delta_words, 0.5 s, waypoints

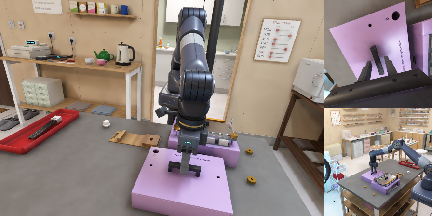R 84 335 405, 0 100 1, 19 -1 98, 38. Base. Camera 1290, 2 39 92, 100 -6 0

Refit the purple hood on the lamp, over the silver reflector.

R right 1 down 15 tipaway 0
